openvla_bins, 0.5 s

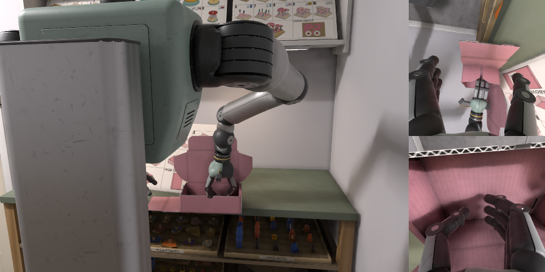R 58 225 1233, -4 94 33, -99 -7 8, 25, tips 0 -22 145, 23 21 147, 0 21 147, -23 21 147. L -204 194 1209, 68 72 9, 9 -20 98, 126, tips 0 76 145, 23 -74 147, 0 -74 147, -23 -75 146. Base. Camera 508, -2 -98 -21

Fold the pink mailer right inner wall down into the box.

136 142 128 128 128 128 52 128 128 128 128 128 128 128 128 128 128 128 128 137 124 114 76 60 136 208 128 116 128 128 140 128 128 140 128 128 141 128 128 128 128
